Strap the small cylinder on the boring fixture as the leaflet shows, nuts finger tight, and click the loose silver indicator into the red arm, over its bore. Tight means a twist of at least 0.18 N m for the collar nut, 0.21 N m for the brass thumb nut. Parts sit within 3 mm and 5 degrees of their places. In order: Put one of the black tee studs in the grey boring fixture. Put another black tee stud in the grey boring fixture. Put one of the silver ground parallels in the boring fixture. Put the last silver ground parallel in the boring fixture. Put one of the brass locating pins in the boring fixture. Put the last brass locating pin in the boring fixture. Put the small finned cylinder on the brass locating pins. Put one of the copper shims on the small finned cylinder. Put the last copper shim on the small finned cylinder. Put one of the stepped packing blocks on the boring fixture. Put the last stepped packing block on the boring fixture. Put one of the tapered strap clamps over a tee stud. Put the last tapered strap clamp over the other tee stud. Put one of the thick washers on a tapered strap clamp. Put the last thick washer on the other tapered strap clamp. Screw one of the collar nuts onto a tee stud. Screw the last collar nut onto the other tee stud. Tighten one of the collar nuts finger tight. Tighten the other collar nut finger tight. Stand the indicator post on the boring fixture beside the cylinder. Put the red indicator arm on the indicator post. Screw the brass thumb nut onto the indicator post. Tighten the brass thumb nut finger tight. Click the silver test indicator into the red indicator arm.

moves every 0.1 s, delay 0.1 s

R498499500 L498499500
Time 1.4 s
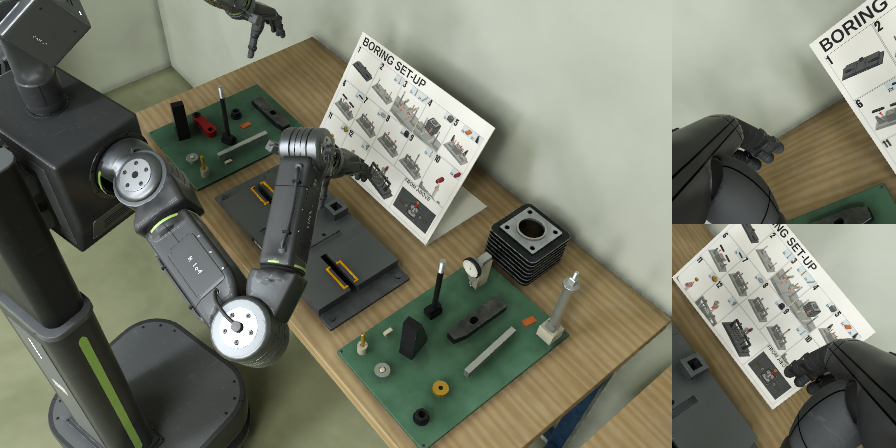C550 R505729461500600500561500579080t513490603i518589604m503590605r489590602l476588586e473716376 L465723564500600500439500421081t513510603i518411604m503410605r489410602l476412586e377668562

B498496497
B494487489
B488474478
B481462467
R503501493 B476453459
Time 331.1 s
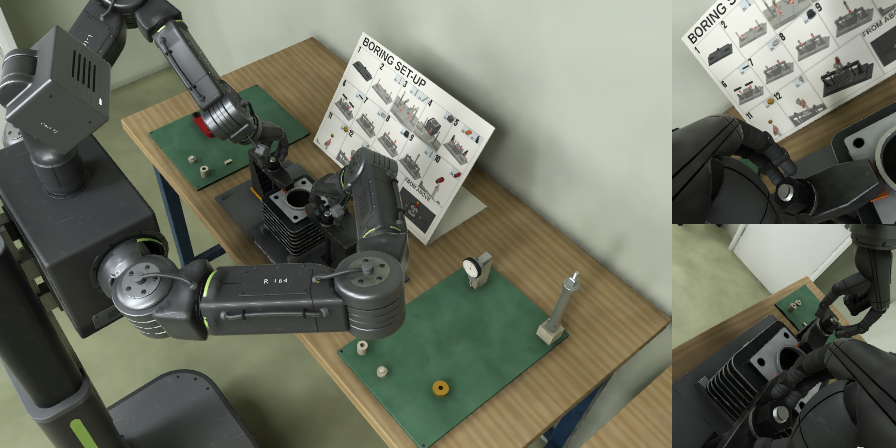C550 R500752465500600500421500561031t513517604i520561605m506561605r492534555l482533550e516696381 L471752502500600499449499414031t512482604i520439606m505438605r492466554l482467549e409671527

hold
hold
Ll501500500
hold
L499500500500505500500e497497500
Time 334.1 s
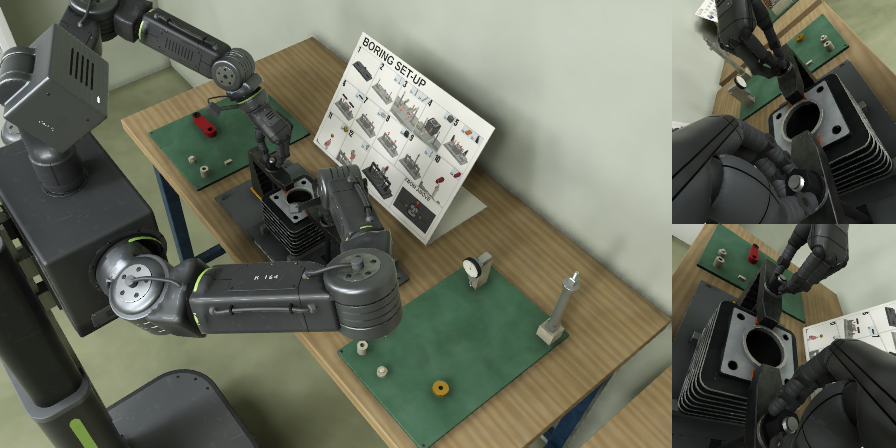C550 R498752465499600499487501599012t503525603i517546604m506554605r492534549l482534544e513685372 L472752505501600501424500565010t522473603i520444605m507455603r492465548l482466544e386690541

hold
Ri497491495m494479489r500501499l500501499 Lt497464479i497522491m498504497r500499499
Ri497495497 Lt499466480m500501500
hold
hold
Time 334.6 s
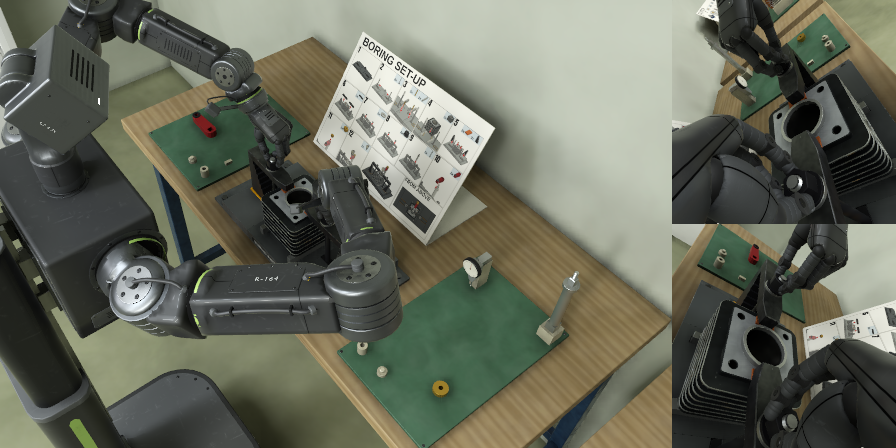C550 R498752465499600499479500598008t503526602i518541602m508554605r492535547l482535543e514687372 L472752505501600501419501558005t519472603i520443606m504465597r492464547l482465543e385689541

L501499496500505501500
L500499493500512502500
Rt515536480m496477488r500501500 L500499492499517502500
L500499492499521501500
L500499492500522501500e514509499
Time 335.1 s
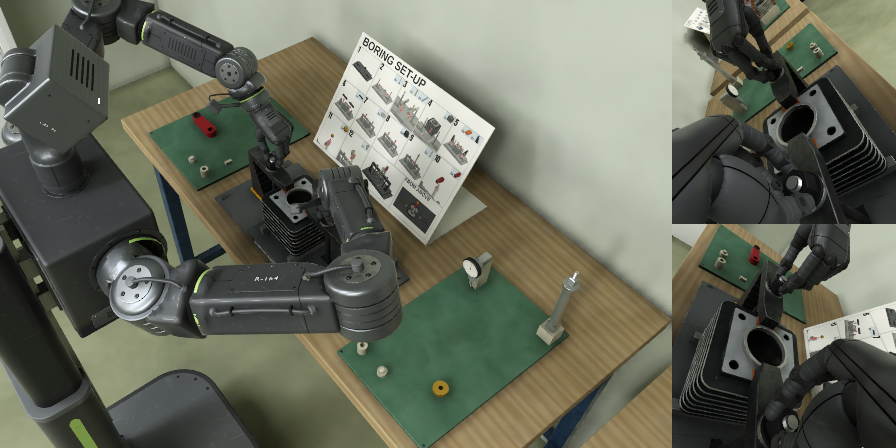C550 R498752465499600499479500598009t503526602i518541601m507554605r492536547l482535543e514687372 L472752505500600500427500568005t520472603i519443606m504467596r492464547l482465543e387692541

L500499493500523501500t500465479m500497502r499499500
L500499493500519501500
L499499494
hold
Rt516537480i499495498m498477487
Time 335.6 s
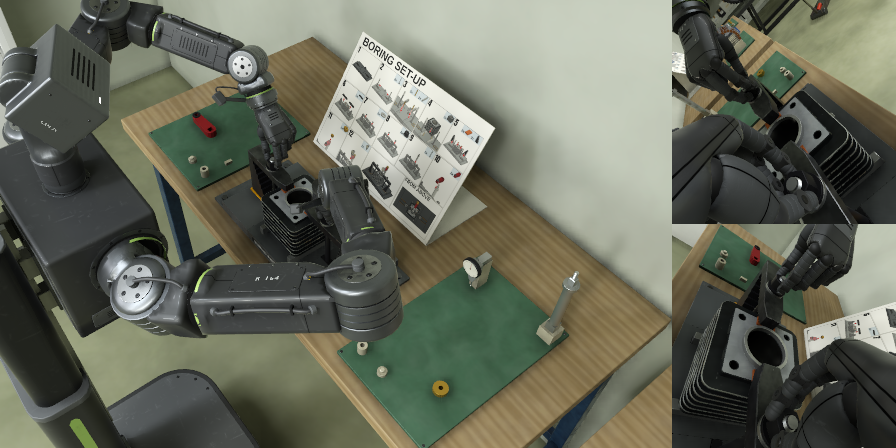C550 R498752465499600499479500598009t503526602i518541601m506554605r492536547l482535543e514686372 L472752504500600500443500582005t523472603i518443606m504467596r491464547l482465543e390694541

hold
hold
L498499494500509501500
L498499494500516501500
L498499494500516501500t496465480i499524490m500496503
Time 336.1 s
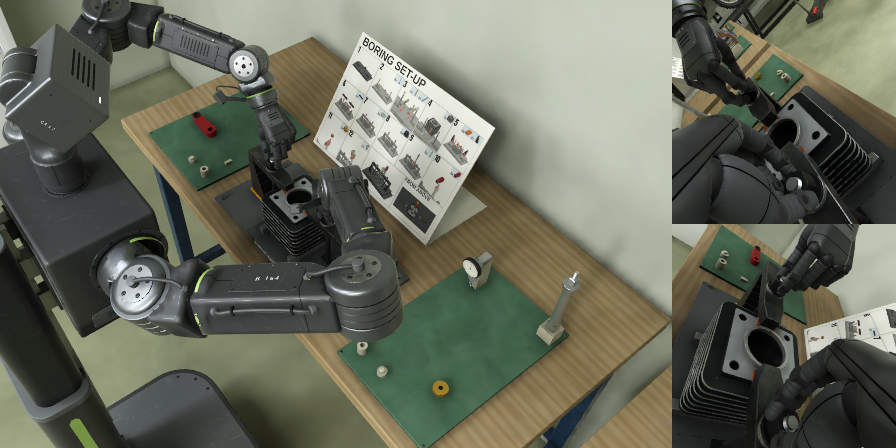C550 R498752465499600499479500598009t503526603i518541602m505554605r492536547l482535543e514686372 L472752504500600500448500585005t523472603i518443606m504467596r491464547l482465543e391695541

hold
Li495522491m500495504
hold
hold
hold
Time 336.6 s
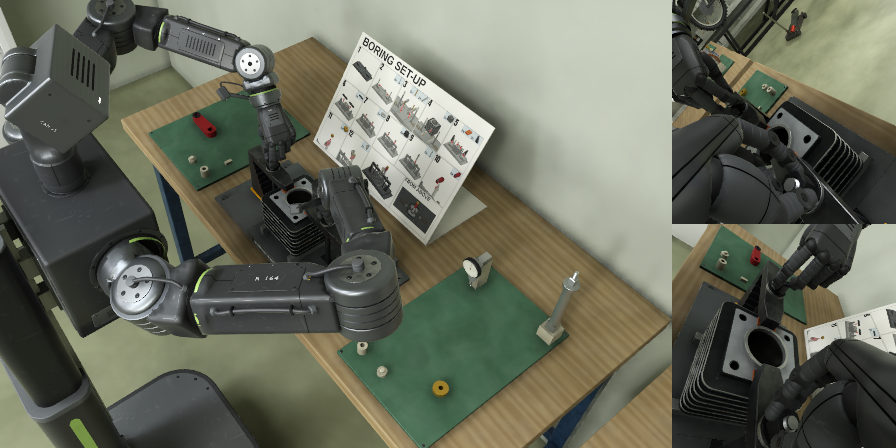C550 R498752465499600499479500598009t503526603i518541602m505554605r492536547l482535543e514686372 L472752504500600500456500590002t523470603i523444605m504467595r491464547l482465543e393696541

Rt516537479i500496498 L500499495500498501500t497482492i496511496m500497502
L499499495500496500500t500501500i501500500m500499500
L499499495500494500500i501499500
L498499495500494500500t500501500i501499500m500497501
Rm499476486 L498499495500493501500t499500500i501498500m500496502
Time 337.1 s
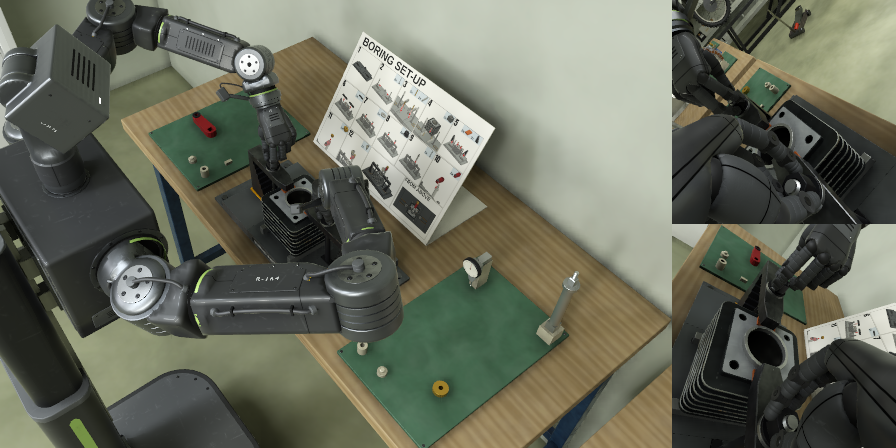C550 R498752465499600500478500598009t503526602i519541602m505555605r492536547l482535543e514686372 L472752504501600500453500588006t524475603i524443605m504468594r491464547l482465543e392696541

L497499496500493501500t499500499i501497500m500495502
L497499496501493501500t495507500i499492500m500479508r500502502l500500502
L496499496500491500500t491509500i497494500m500474510r500501503l500501503e496493500
L496499496501476501500t489509501i497497500m500465511r500502506l500502505
L496501496501459501500t492504501i497502500m501466509r500500504
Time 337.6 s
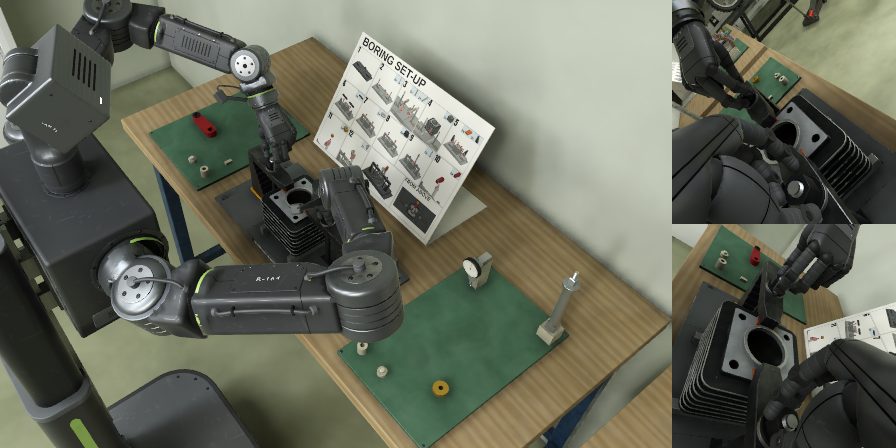C550 R498752465499600500479500598009t504526602i519541602m506555605r492536547l482535543e514686372 L472751504500600501442500581026t517483604i522436605m504454598r491465550l481466546e390694541

L496503496500447501500t496500501m501467507r500500502l500500502
R500500500 L498499498500441500500t499498500m501496502r500500502l501500501
L499498498499440499500t500498500m501510500l501500501e498471493
L499498498499438499500m500514500l501500502
L500498498500436498500r500500502
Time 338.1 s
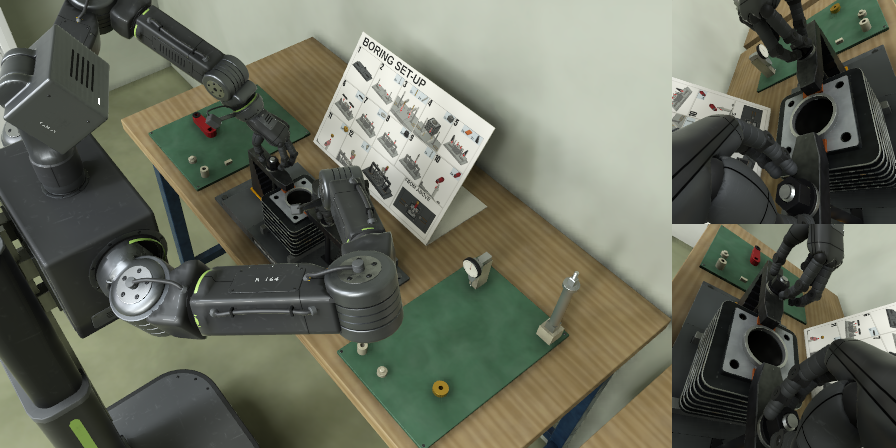C550 R498752465499600500479500598009t504527602i519541602m506555605r492536547l482535543e514686372 L471753503497600501402497520033t513483604i520439605m505436605r491466554l482467549e386682539

L501497499500434497500l500500501
L502497500501434497500m500501500e538496489
L502497500501433497500e548485480
Rm498475485 L501498500502434498500e557469467
L500498500502435499500e560458455
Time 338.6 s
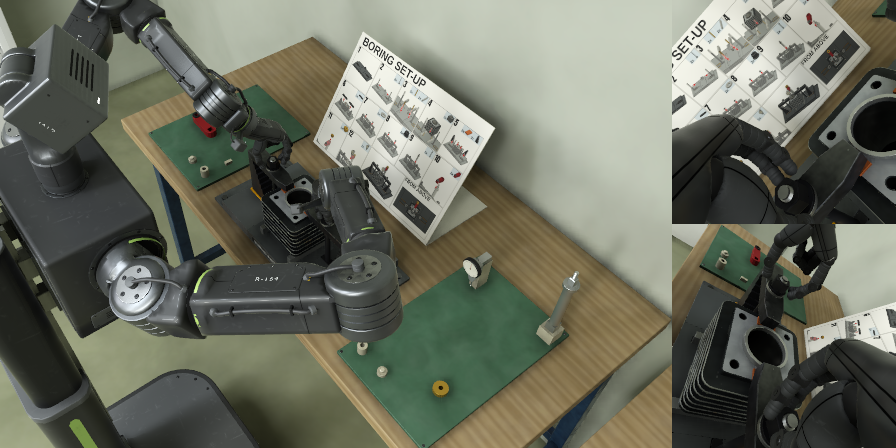C550 R498752465499600499479500598009t504527602i519541602m506555605r492536547l482535543e514686372 L471752502499600498421498439031t513483604i520439605m505439605r491466555l482467550e400679535

L500498500502449500500e548462458
L499498501502468500500
hold
hold
hold
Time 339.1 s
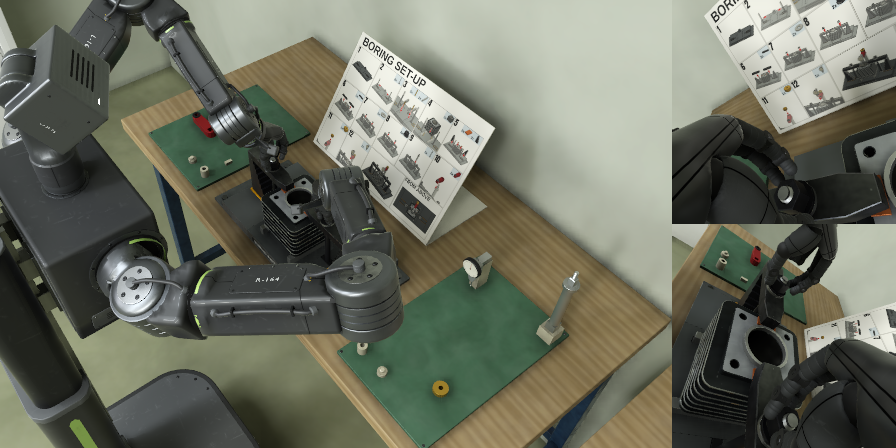C550 R498752465499600499478500598009t504527602i519541602m506555605r492536547l482535543e514686372 L471752503500600499455499411031t513483604i520439605m505439605r491466555l482467550e411669525

hold
L498500501501501500500e501497497
L497500502501502500500t500498500i500503500m500503500e500493495
L497500502501503500500t500495500i500505500m500505500e500491494
Li500505500m500505500e500491494
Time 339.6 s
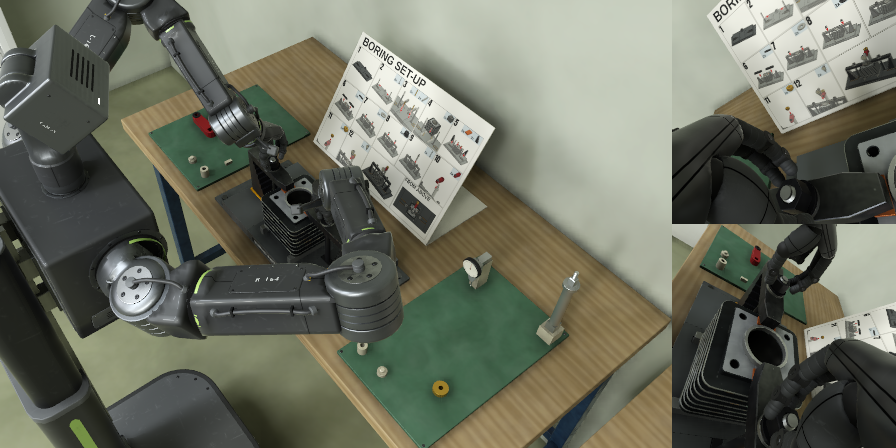C550 R498752465499600499478500598009t504527602i519541602m506555605r492536547l482535543e514686372 L471752503500600500454500411027t513481604i520441605m505441605r491466555l482467550e411667523

L498499500500502500500t500496500i500505500m500505500
L499499500500502500500t500496500i500505500m500505500
L499500500500502500500t500501500i500505500m500505500
L499500500500504500500i500501500m500505500
L499500500500510500500t500491498i499504499m500504498
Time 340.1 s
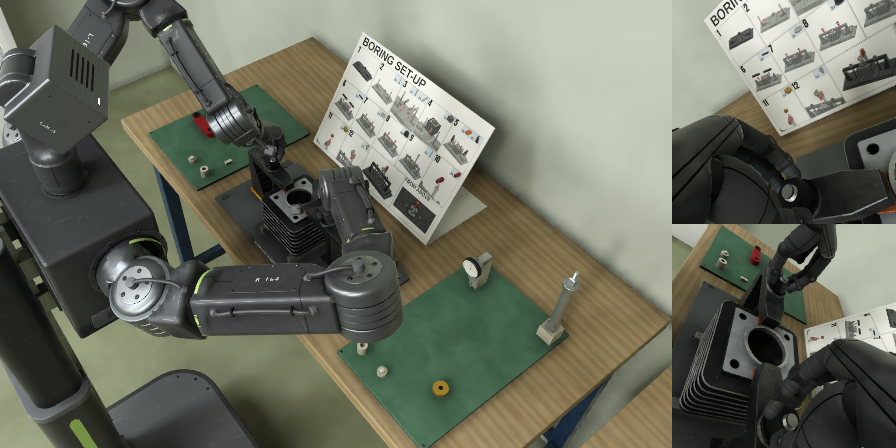C550 R498752465499600499478500598009t504527602i519541602m506555605r492536547l482535543e514686372 L471752503500600500451500413020t513479605i520446606m505448606r491466555l482467550e411666523

L499500500500517500500t502475491i498512495m500511494r500500498l501500498
L499500500500524500500t504462482i497519492m499517490
L499499500500527500500t504470486i497516493m499514492r500500498
L499499500500529500500t504474489i497515494m499512494r500500498l501500498e474516522
L500499500500529500500t503474489r500500498e471526528
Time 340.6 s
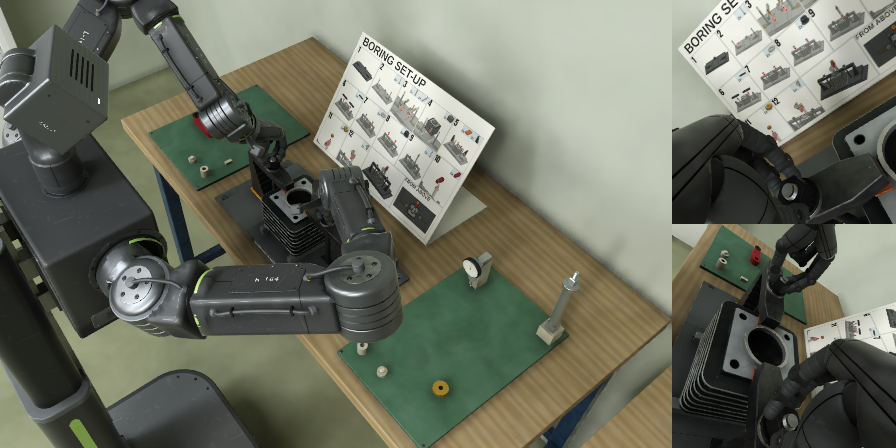C550 R498752465499600499478500598009t504527602i519541602m506555605r492536547l482535543e514686372 L471752503499600501429500430014t514474604i519446605m504450604r491466553l483467548e404667527

Rt516536479m498474484 L500499500500529499500t501473488i498518493m501511494r500500498l500500498e470530528
L500499500500529499500m501510495r500500498l500500498
L501499499500530499500t499469485i498520492m501511494r500500498
L501499498500530500500t498466482i498522491m500512494r500500498l500500498e476518515
L501499498500530500500t497464480i499523489m500512493r500499498
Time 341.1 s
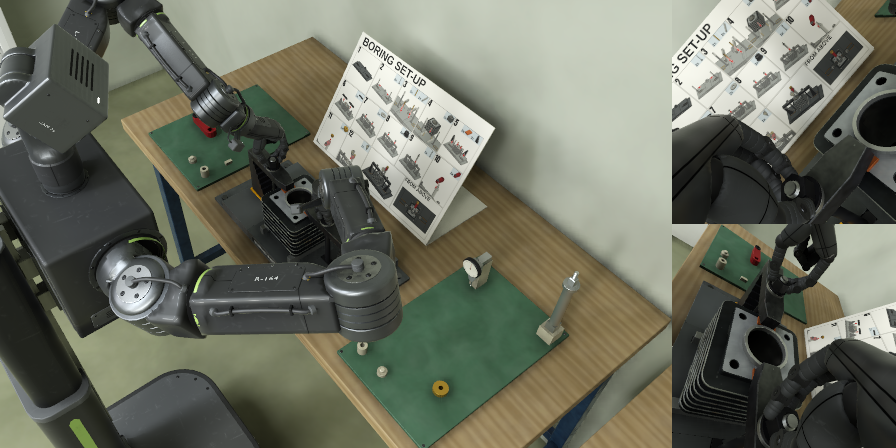C550 R498752465499600499479500598009t504527602i519541602m506555605r492536547l482535543e514686372 L471752504500600501408500462012t519474604i516446605m503453603r492466550l482467545e394676535

L501499498500530500500i500524489r500499498l500499498
L501499499500530499500t495466481i502525489m502510494r500499498e481513509
L501499499499530499500t494466481i501526488m503507496
L501499499499530500500e487512506
L502499498499529500500t491467481i494524489r500499499l500499500e490513506
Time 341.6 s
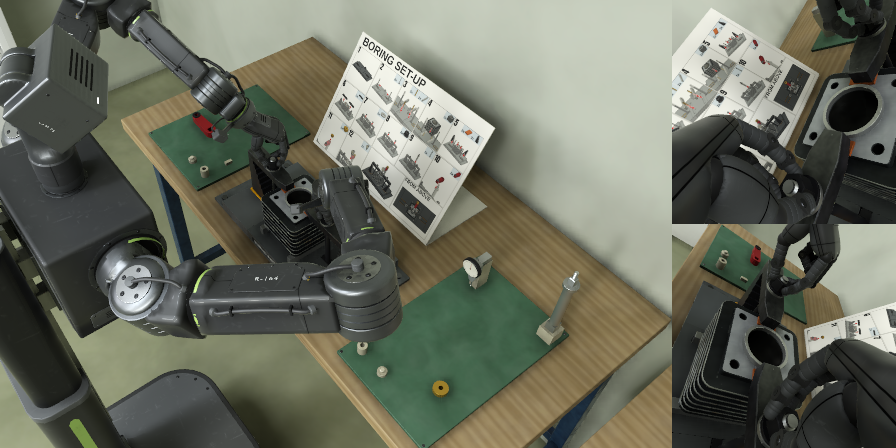C550 R498752465499600499479501598009t504526602i519541602m506555604r492536547l482535543e514687372 L471752504500600501400500500008t522472603i522445605m503457602r492465548l482466543e387680539

L502498497499521500500m502505497
L502498497500513499500
Lt487467481m501503499
L501498496
R500500498500500500500 L500499498500500500500m501502499
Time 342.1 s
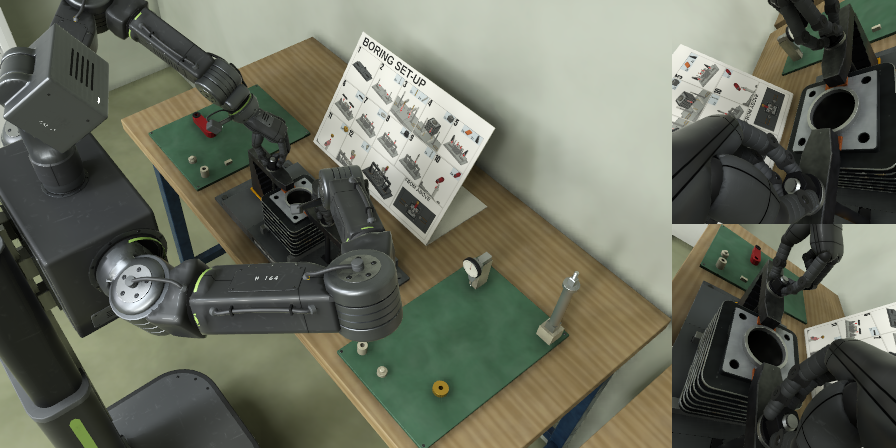C550 R498752465499600499479501598009t504526602i519541602m506555604r492536547l482535543e514686372 L471752504501600501402501518008t523472603i522445606m504458602r492464547l482465543e385683540

hold
hold
R500500499
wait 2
R500500499500504500500
R500500500500508500500
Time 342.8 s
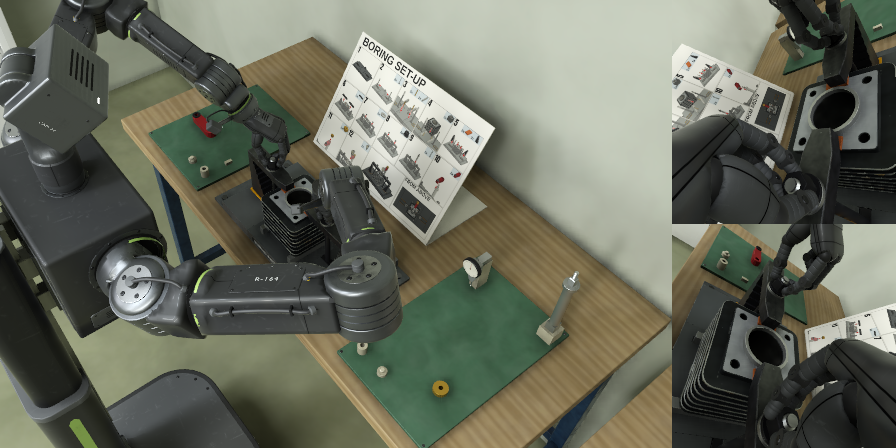C550 R498752465499600499478500598009t504527602i519541602m506555604r492536547l482535543e514687372 L471752504501600501401501517008t523472603i522445606m504458602r492464547l482465543e384683540

R499500500500512500500
R499499500500514500500
R500499500500512500500
hold
hold
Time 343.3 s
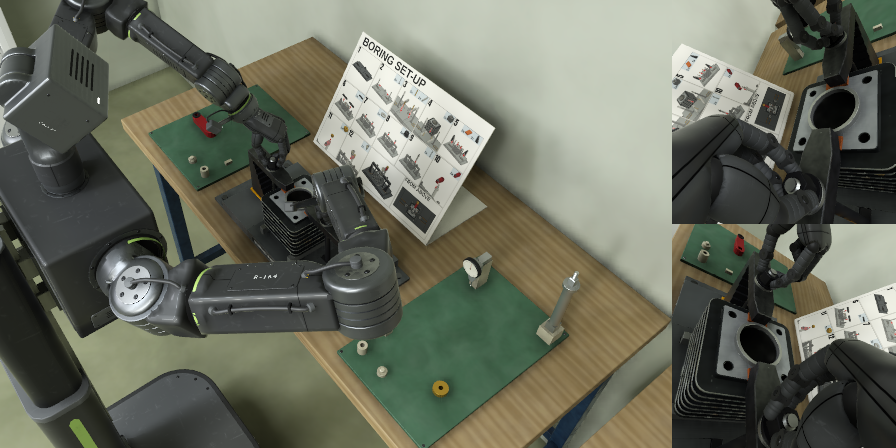C550 R498752465499600500492500600008t504527602i519541602m506555605r492536547l482535543e513685372 L471752504501600501401501517008t523472603i522445606m504458602r492464547l482465543e384683540

hold
hold
hold
L500499499500500500500
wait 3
Rt513528488i499497499m498481490 Lt493475488i496518493m500502499
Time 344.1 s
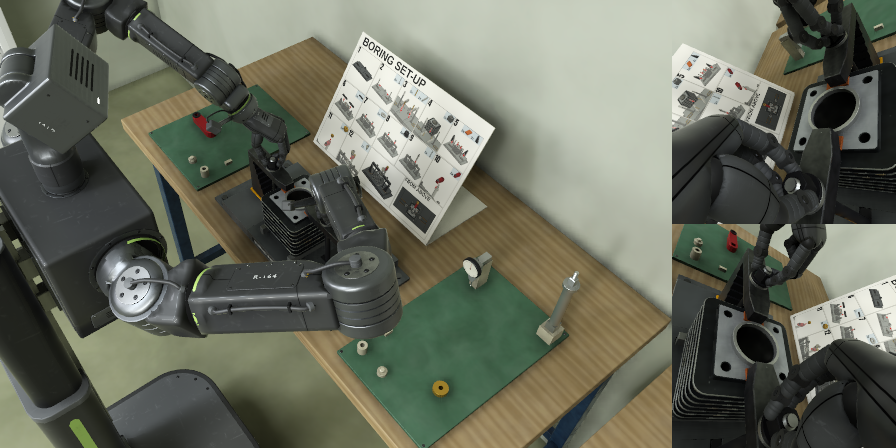C550 R498752465499600500493500600009t504527602i519541602m507556605r492536547l482535543e513685372 L471752504501600501401501516008t524472603i522444606m504457602r492464547l482465543e384683540

R500500499500500499500t504509498i500499500m499494498 L500500498t496493498i499506499m500501500
Rt500499500i500501500m500501500 L500500498500500501500t500501500i500499500m500499500
Rt500499500i500501500m499501500 Lt499502500i500499500m500498500
Rt501498500i500502500m500501500 Lt499502500i500498500m500497500
Rt501498500i500503500m500502500 Lt499502500i500498500m500496501
Rt503494500i501511501m500506500r500500501l500500501 L500499498500500500500t496506501i499494500m500488502r500500501l500500501
Rt506491501i501518502m499509500l500499503 Lt492510501i498493499m501481503r500501503
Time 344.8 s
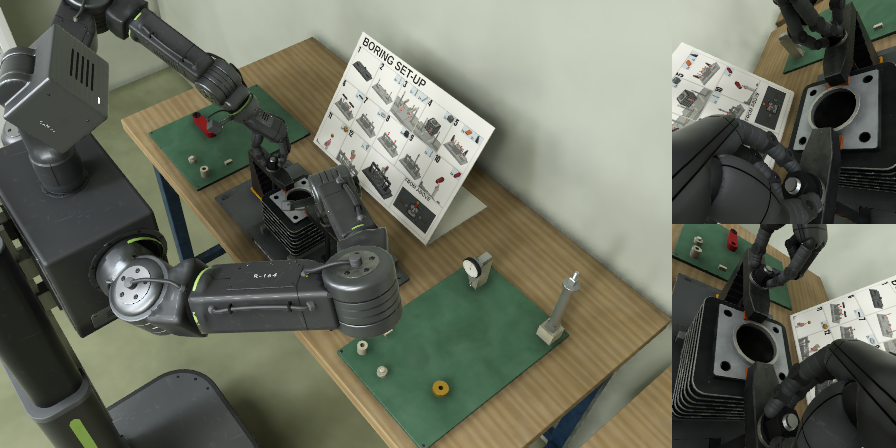C550 R498753465499600500493500600015t503523602i519544602m507559605r492536547l482535543e513684372 L471752505501600501401500516014t524475603i523441606m504456602r492464547l482465543e385683540

Rt507494501i501521502m499506500r500498505l501497504 Lt491508501i498496499m501479502l500502504
R499498499t506497501i500513501m499501500r500499503l500499503 L499499498t493504501i498500500m502487502r500501505l500501503
R498492500t504500501i500503501m499497500r500497504 L499494499t496501500i499502500m501498500l501501505
R499483500500501500500m500496500r500498503l500500501 L499488499t497499500m500503500r500500503
R503472497500503501500r500499503l500500501 L499479499m500504500r500500502l501501502
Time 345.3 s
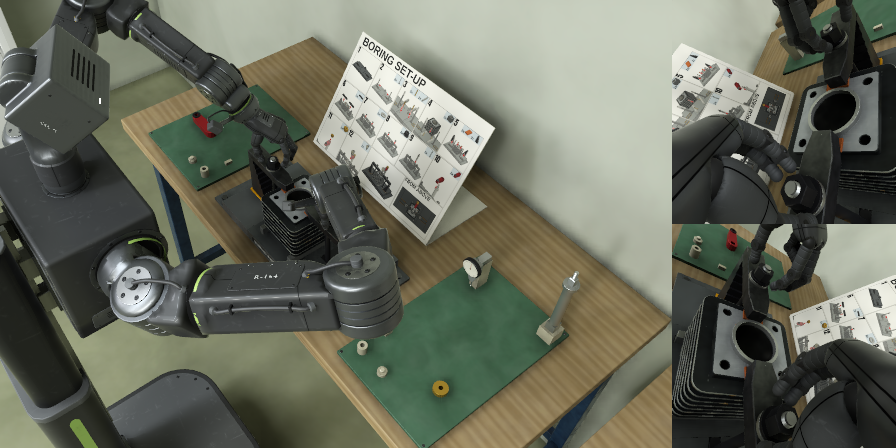C550 R498752465499600500493500600034t512516604i520564605m505564605r492534552l482534547e513684372 L471752504501600501401500517035t514483604i520437605m505436605r492466553l482467548e384683540

R511465493500505501500t501496500i500503500m500503500l500500501 L499473499i500501500r500500502l500500501
R528468485500511503500i500504500m500505500l500500501 L499472499
R546476476500518504500r500501501l501499502e493502470 L499475499l500500501
R560485469500523506500l501499502e492506465 L499483499r500501501
R568490465501526506500l500500501
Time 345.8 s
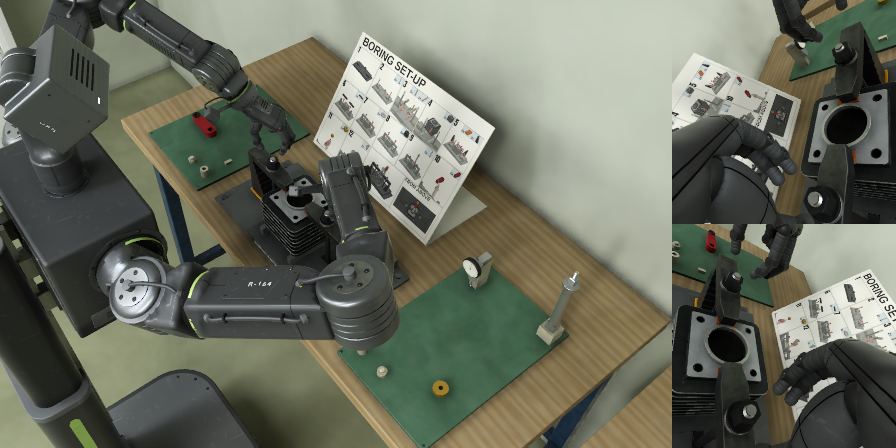C550 R507741461496600500506500600041t513513604i520566605m506567605r492534555l482533549e511683363 L471742504501600501401500516032t513483604i520438605m505439605r492466555l482467550e382679539

R570493464501527506500l500500501
R571494463502527506500
R571494463502528506500
R571494463502528505500e495507485
R572494463503528505500e497504491
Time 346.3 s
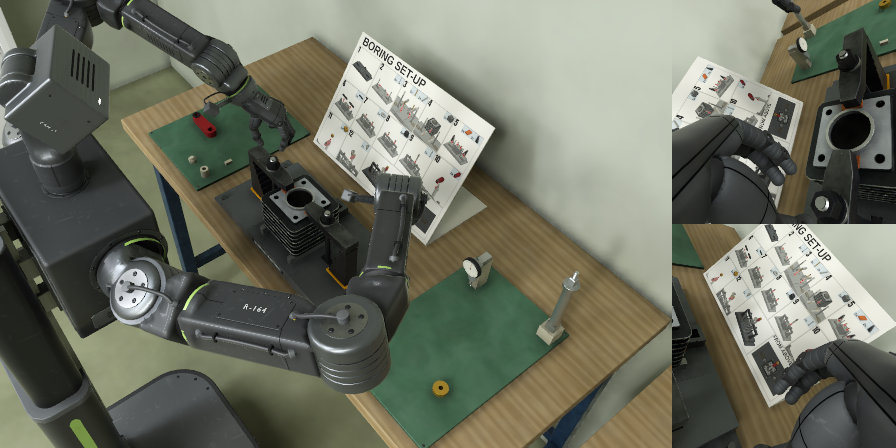C550 R534738448488599505540500592041t513513604i520566605m506567605r492534555l482533550e508688352 L471741504501600501401500516032t513483604i520438605m505439605r492466556l482467550e382679539

R571494463503527505500
R571494463504528504500
R571494462504528504500
R571494463504528503500
R571493463504528503500e506500514
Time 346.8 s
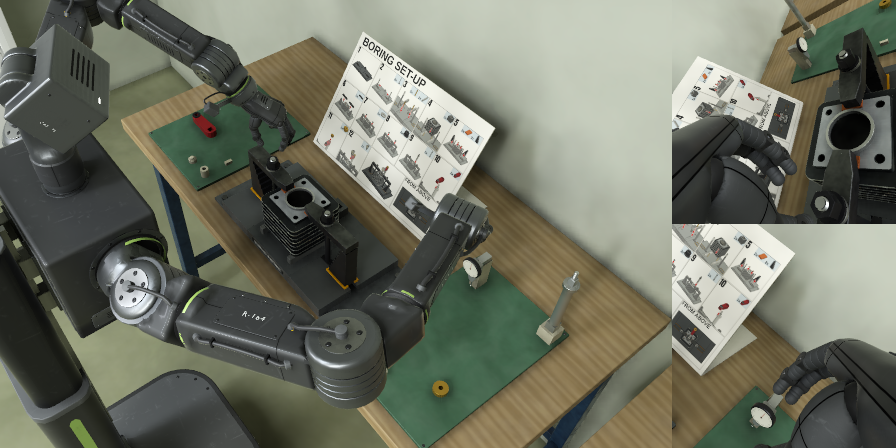C550 R562736434484597515570501571041t513513604i520566605m506567605r492534555l482533550e508690351 L471741504501600501401500516032t513483604i520438605m505439605r492466556l482467550e382679539

R570493463505528503500e508498519
R570494463505528502500
R570495463506528502500
R569500464506530501500
R563515467507533501500
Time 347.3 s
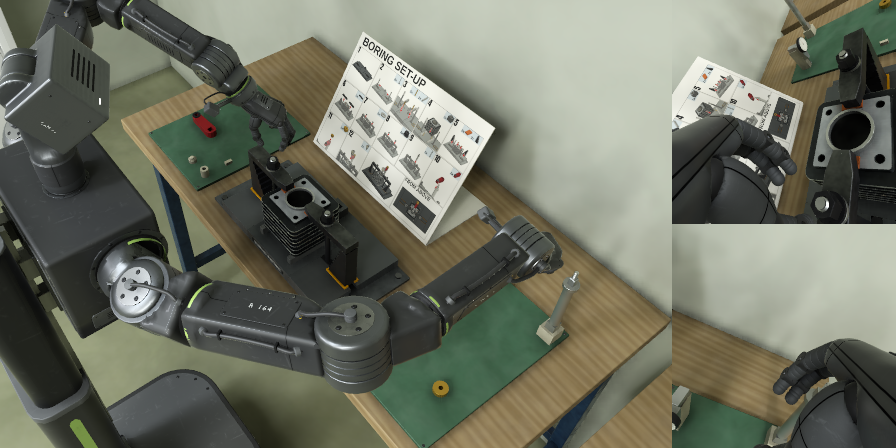C550 R589734421486595528591501542041t513513604i520566605m506567605r492534555l482533550e512690360 L471741504501600501401500516032t513483604i520438605m505439605r492466556l482467550e382679539

R554532471507535500500
R538550479507535500500
R523561486506532499500
R510557493505525499500
R503546497504518498500e501518502
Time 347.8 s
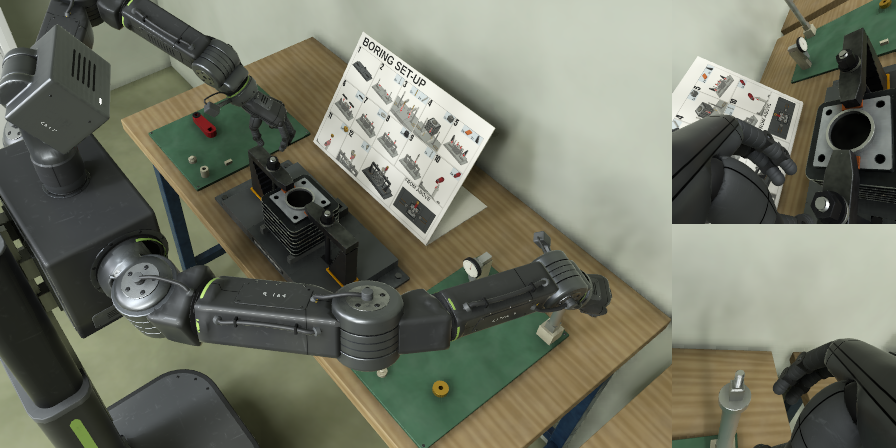C550 R608749412499592540600502499041t513513604i520566605m506567605r492534555l482533550e515699367 L471741504500600501401500516032t513483604i520438605m505439605r492466556l482467550e382679539

R499528500e502513502
R498514501501506499500e501508502
hold
hold
hold
